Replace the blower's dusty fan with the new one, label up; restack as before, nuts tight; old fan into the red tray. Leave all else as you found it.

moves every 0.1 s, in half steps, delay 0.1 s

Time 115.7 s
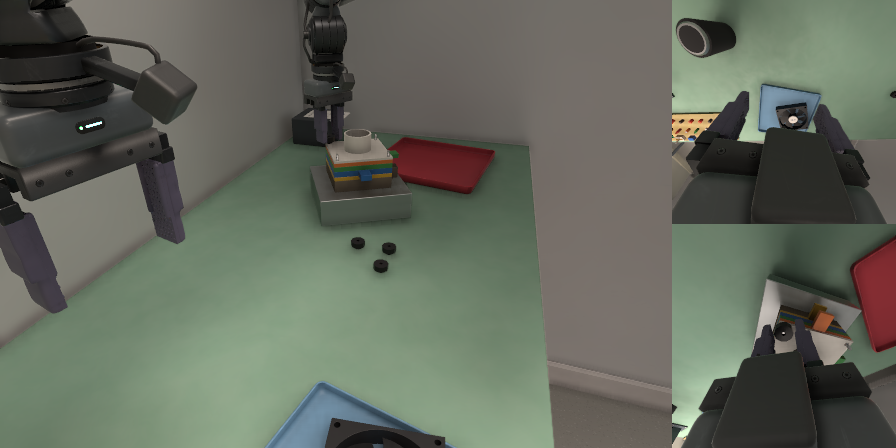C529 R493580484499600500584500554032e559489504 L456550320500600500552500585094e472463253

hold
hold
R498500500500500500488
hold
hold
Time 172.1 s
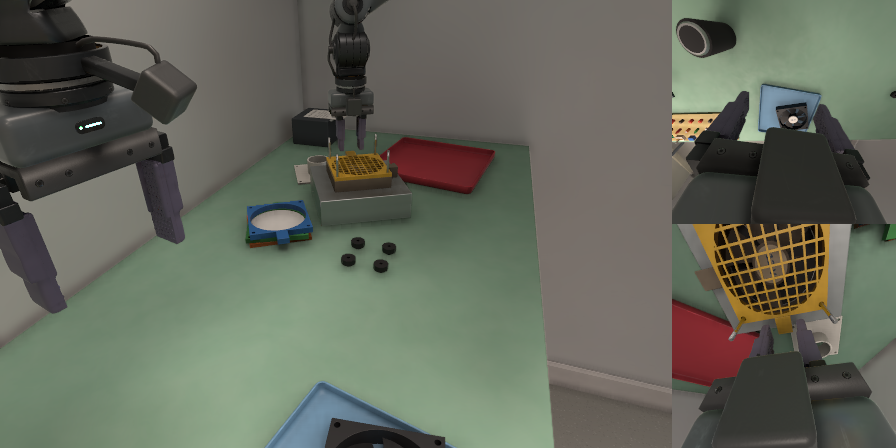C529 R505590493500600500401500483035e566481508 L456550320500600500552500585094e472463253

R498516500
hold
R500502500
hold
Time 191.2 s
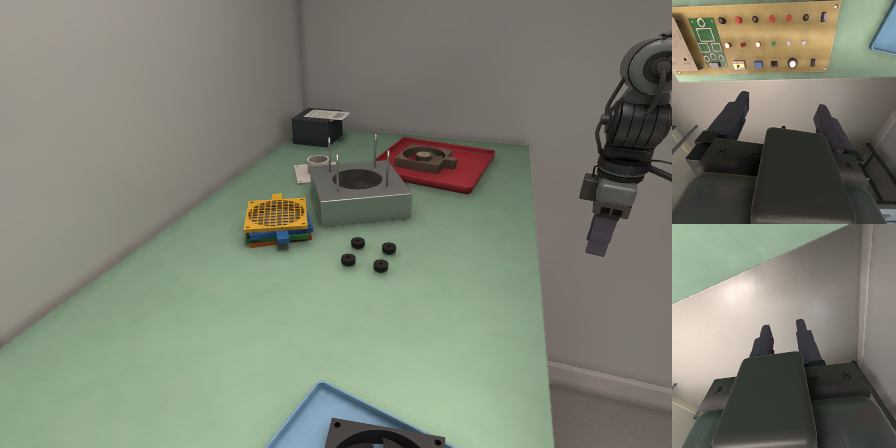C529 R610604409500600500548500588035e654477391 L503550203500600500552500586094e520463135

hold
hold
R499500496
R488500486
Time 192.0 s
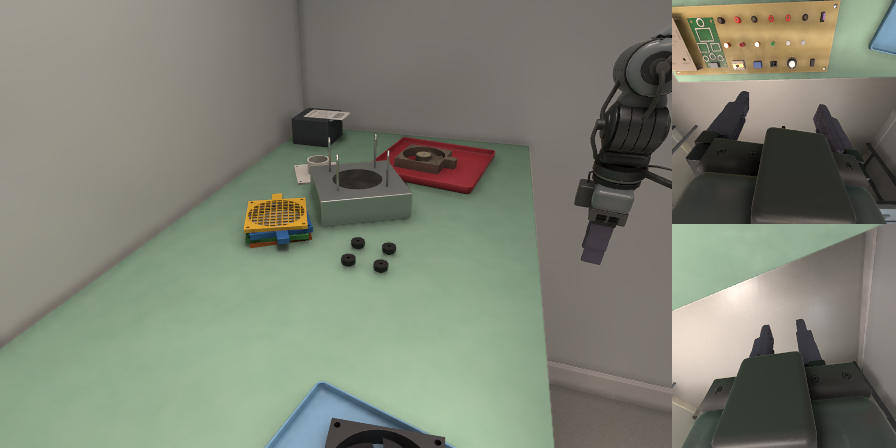C529 R601604398500600500545500589035e651479391 L503550203500600500552500586094e519463136

R433498417500492500500
R433498417500494500500
R433500417500494500500e445528501
R432500416500492500500e438528500
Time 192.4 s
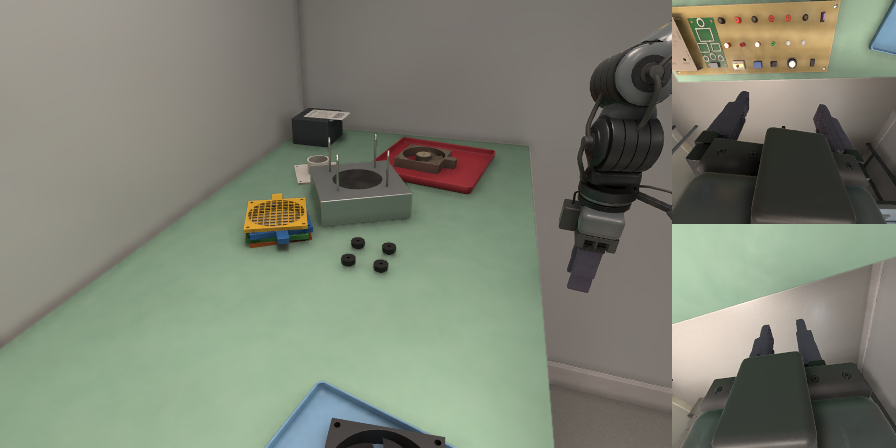C529 R586604379500600500540500592035e642485392 L503550203500600500552500586094e519463136

R432498416500492500500e437532495
R433498417500494500500e434534491
R433498417500494500500e427534487
R432498416500492500500
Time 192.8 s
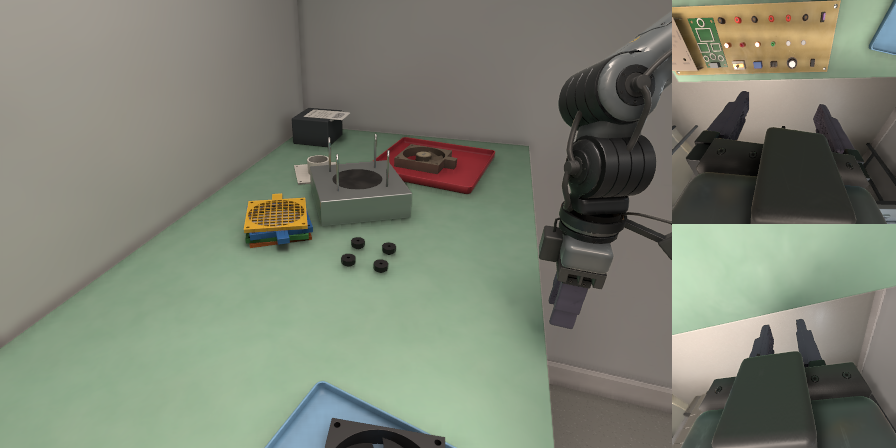C529 R572603360500600501535499594035e627492390 L503551203500600500552500586094e519463136

R432498416498492500500
R433500417498494500500
R433500417500494500500
R432498416500492500500e410526458
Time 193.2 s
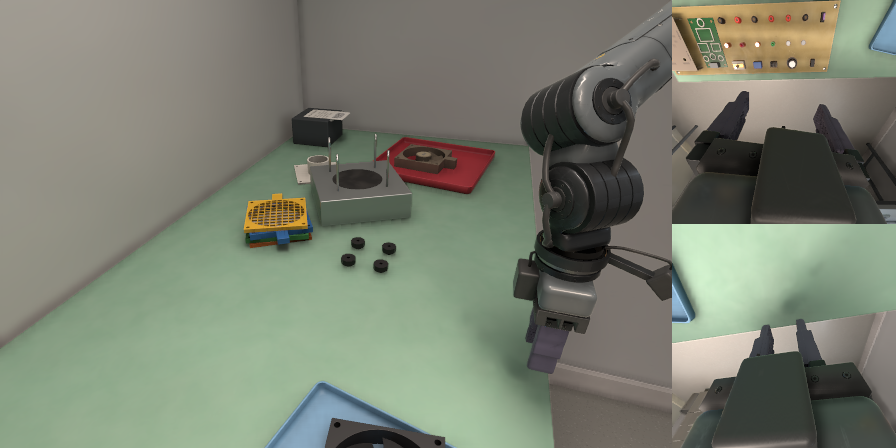C529 R555603339500600500529500596035e609500382 L503550203500600500552500586094e519463136

R432498416500492500500e411520454
R431498418500494500500
R435498417500494500500
R435498419500492500500
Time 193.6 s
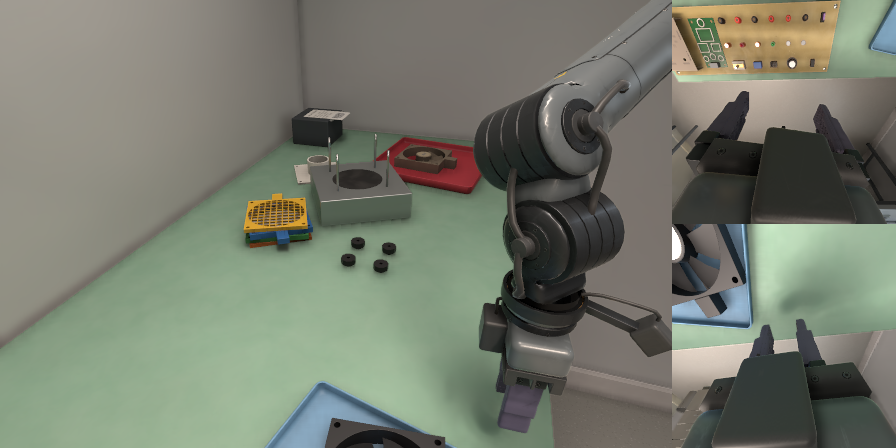C529 R542602323500600500525500597035e591505370 L503550203500600500552500586094e519463136

R438498422500492500500
R448498436
R462498454500496500500e457498457
R476500471
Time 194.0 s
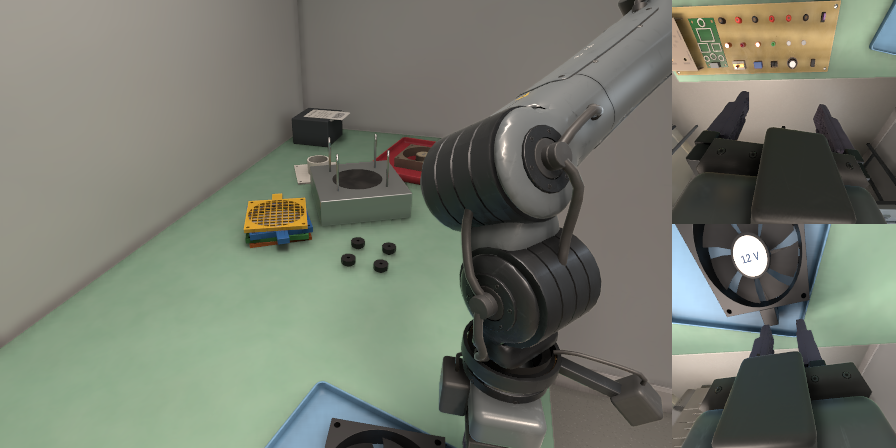C529 R531602308500600500520500598035e578507358 L503550203500600500552500586094e519463136

R486500483
hold
hold
hold
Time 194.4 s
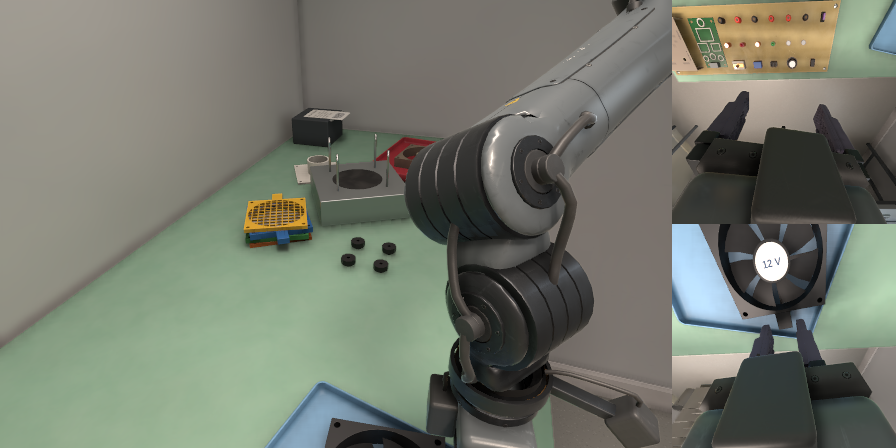C529 R529602306500600500520500598035e576507356 L503550203500600500552500586094e519463136

R500500500
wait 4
R498512500500498500500
R497526503
R498532500
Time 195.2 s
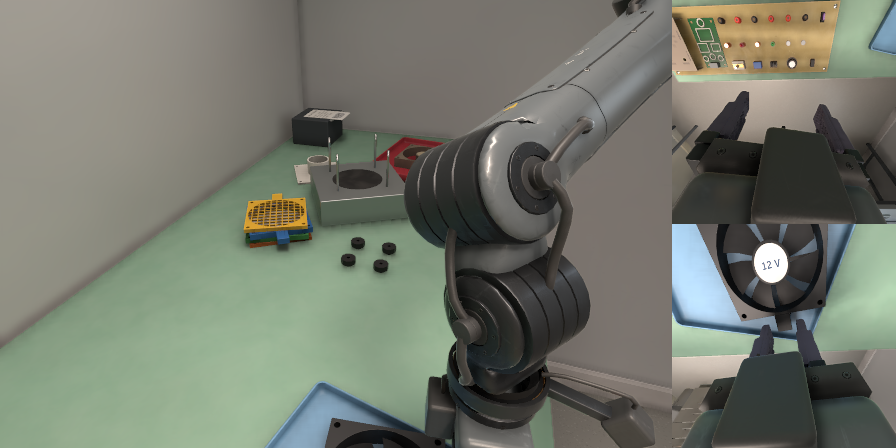C529 R528605306500600500519500598035e576508355 L503550203500600500552500586094e519463136

R500532500
R500526498
R500516500
hold
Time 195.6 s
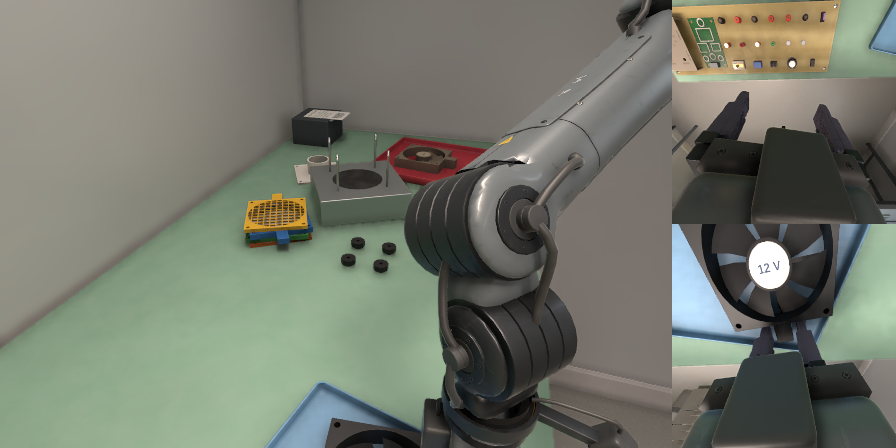C529 R528610306500600500519500598035e577510353 L503550203500600500552500586094e519463136

hold
R500500500
hold
R500500500500500500465
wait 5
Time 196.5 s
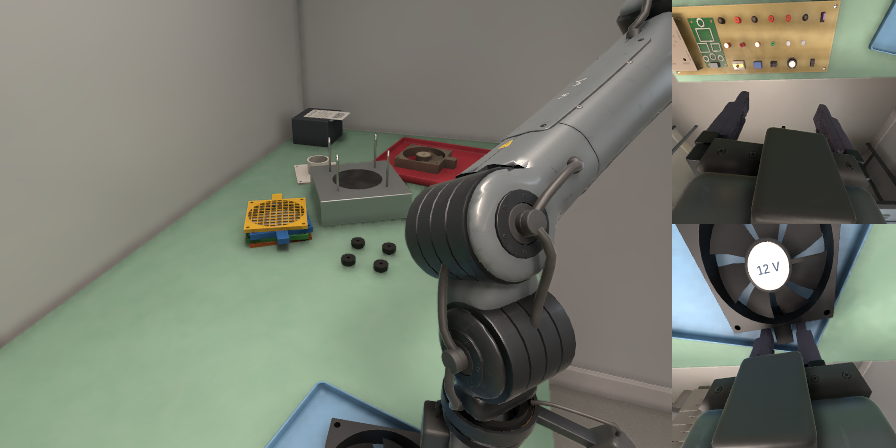C529 R528611306500600500519500598022e577510353 L503550203500600500552500586094e519463136

hold
hold
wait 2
R500484500
R500466500
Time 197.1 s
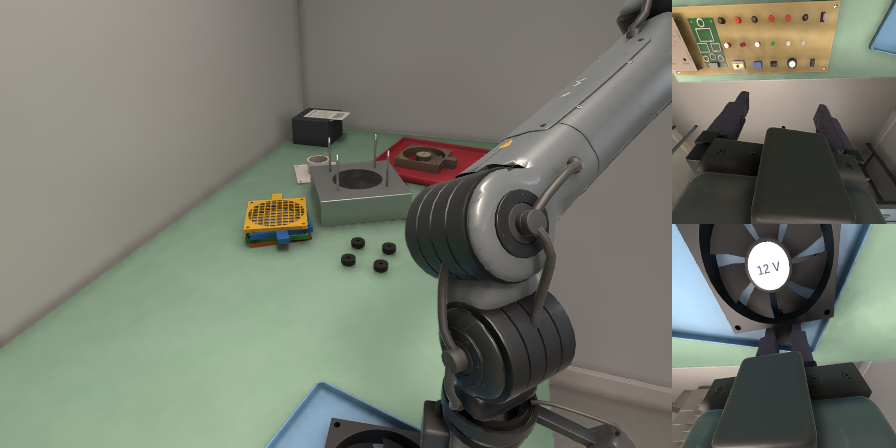C529 R528608306500600500519500598022e577510353 L503550203500600500552500586094e519463136

R498456500
R500452500
R500462500
R500478500e494486508
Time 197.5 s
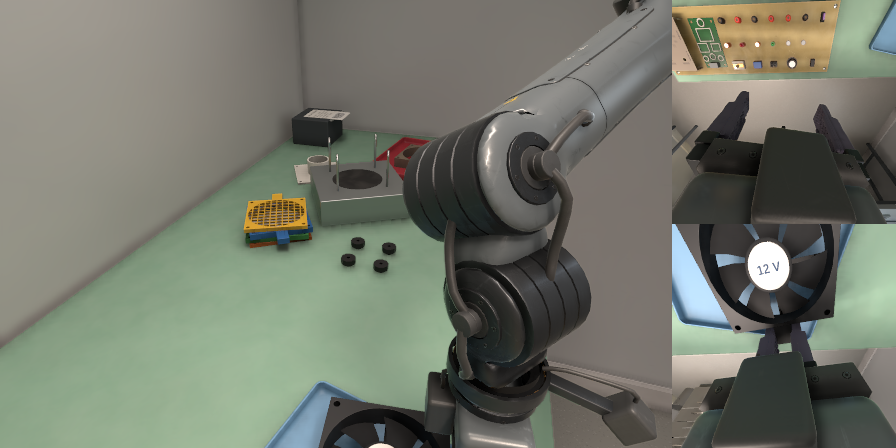C529 R528600306500600500519500598022e576507356 L503550203500600500552500586094e519463136

hold
R498496500
hold
R500500500
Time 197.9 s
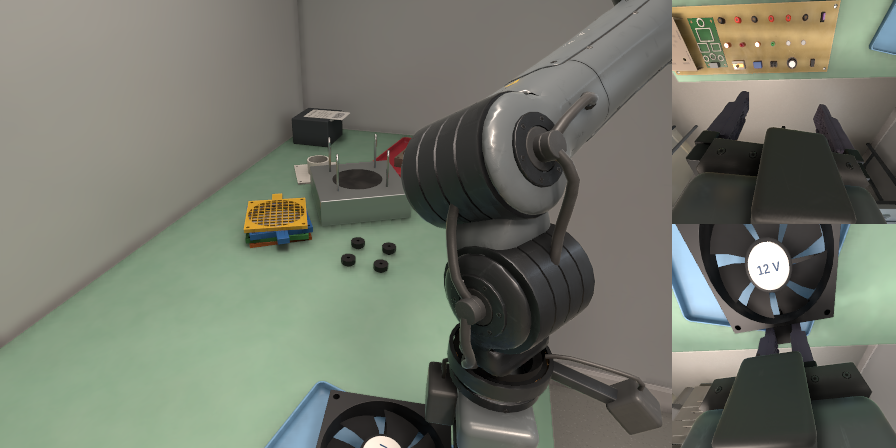C529 R528599306500600500519500598022e576505356 L503550203500600500552500586094e519463136

hold
hold
B502499500
B506495500
B513490500
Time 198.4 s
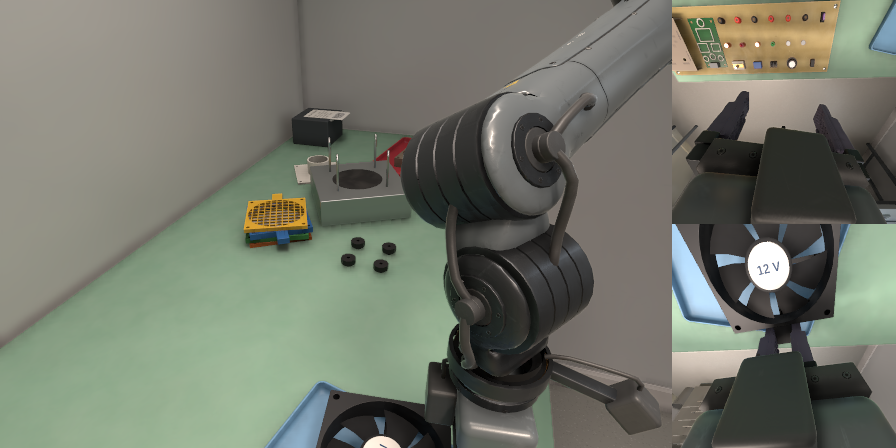C529 R528599307500600500519500598022e575506358 L502550204500600500552500586094e519463137

B520486500
B526481500
B532477500
B537473499
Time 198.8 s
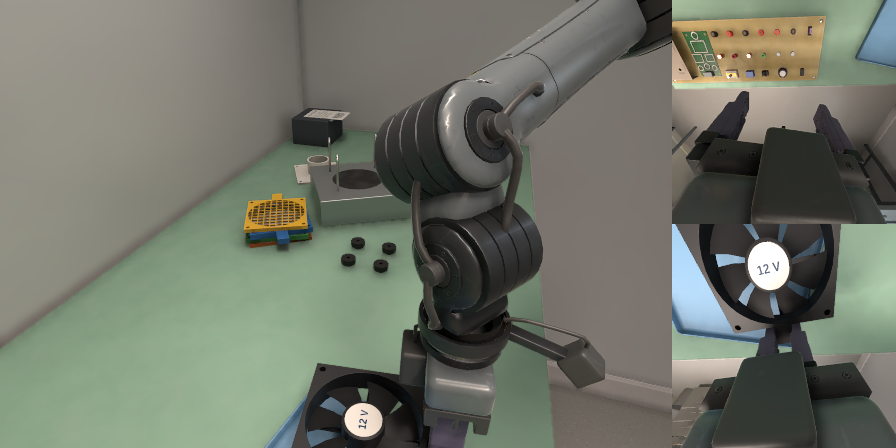C529 R523599320500600500519500598022e570506370 L497550217500600500552500586094e514463150

B542470499
B546466500
B549464500
B552462500
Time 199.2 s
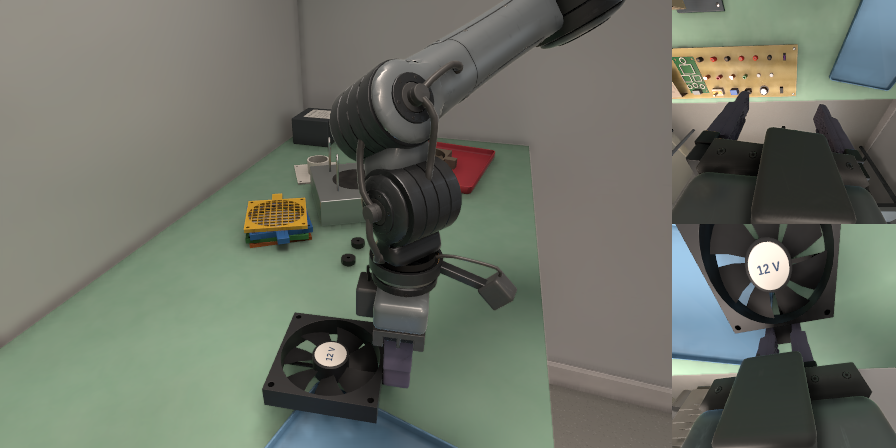C529 R513599343500600500519500598022e560505393 L487550240500600500552500585094e504463173

B554461500
B555460499
B556460499
B555460500
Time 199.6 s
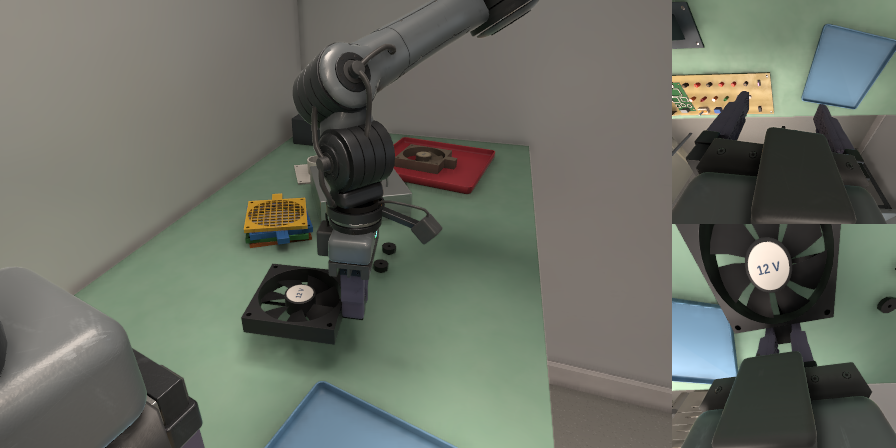C529 R502599371500600500519500598022e549506422 L475550269500600500552500585094e492463201

B554461500
B552462500
B549464499
B545467499
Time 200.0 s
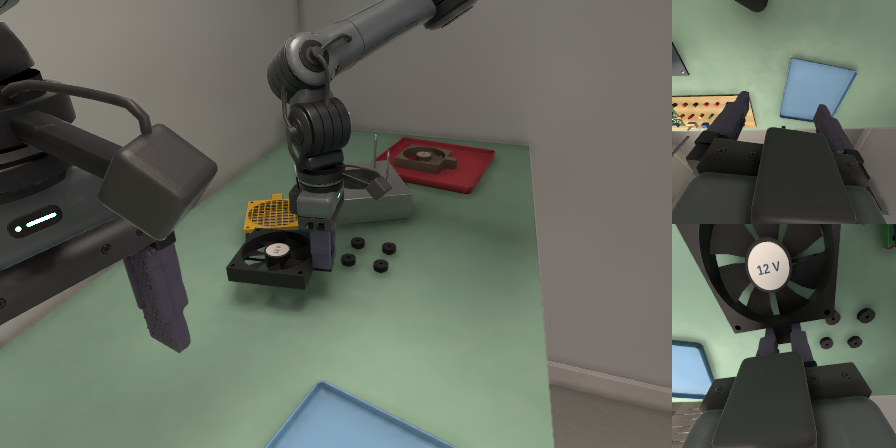C529 R490599398500600500519500598022e538505448 L464550296500600500552500585094e481463228

B540471500
B535474500
B530478500
B525482500
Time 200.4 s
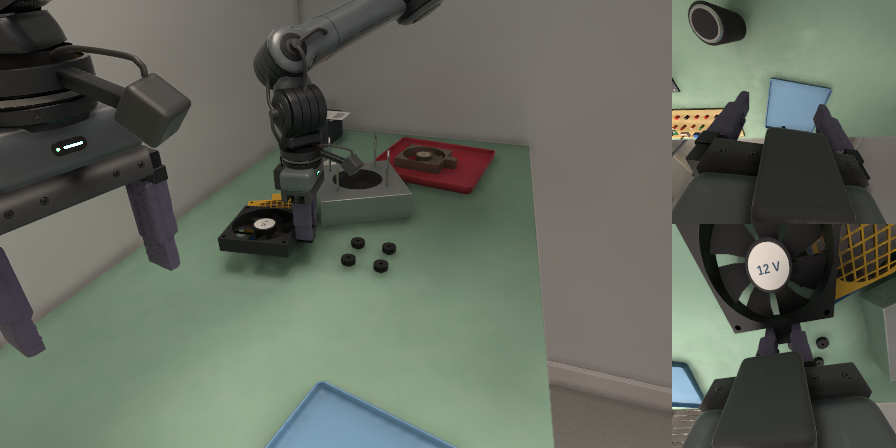C529 R482599419500600500519500598022e530506467 L456550316500600500552500585094e473463247

B519487500
B512491500
hold
hold
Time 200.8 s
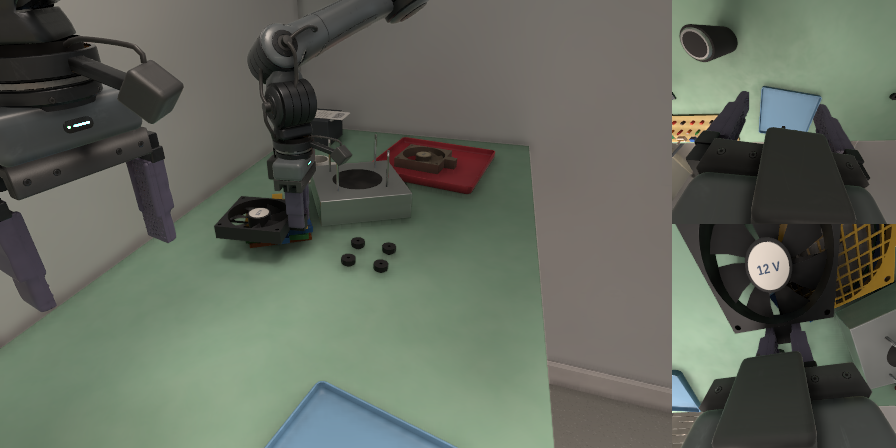C529 R480599424500600500519500598022e528505474 L454550321500600500552500585094e470463253

hold
hold
hold
R505486505500498500500
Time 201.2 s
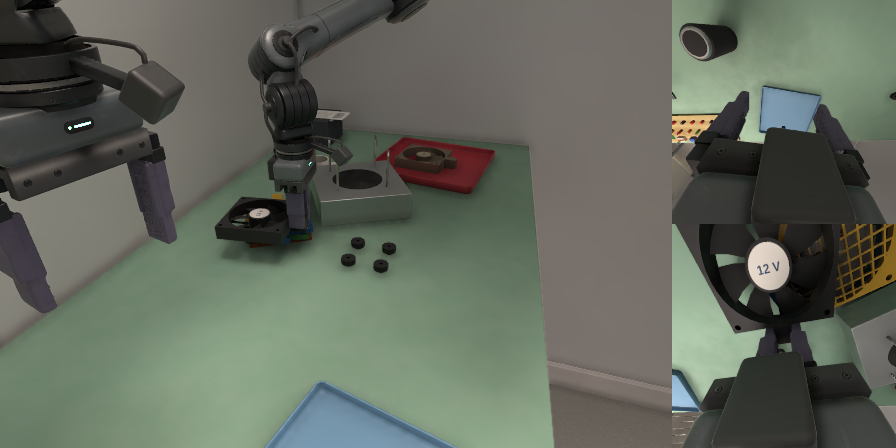C529 R480599423500600500519500598022e528506473 L454550321500600500552500585094e471463253

R512468514500496500500e500474525
R518448524500492502500e494444543
R526430533500490502500e493420555
R536422539500490500500e498404560
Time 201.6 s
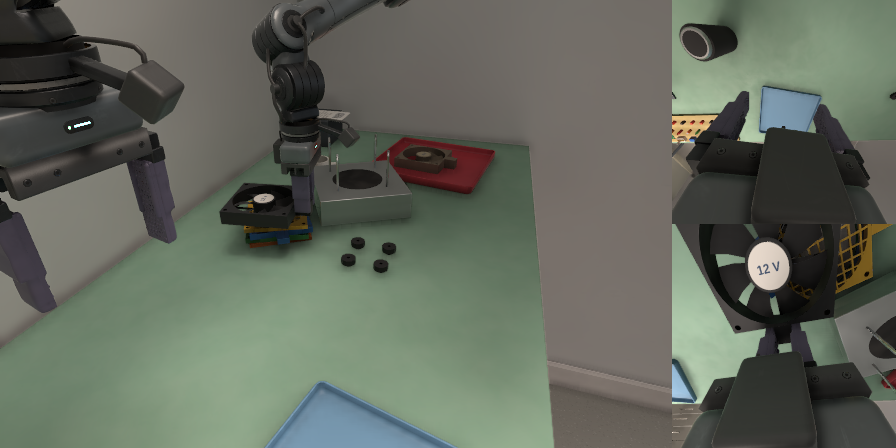C529 R484588428499600500514500599022e527494482 L454550321500600500552500585094e471463253

R542424545500488498500e510406559
R548432554500488498500e527412559
R556442563500488500500e548426561
R562456567500488500500
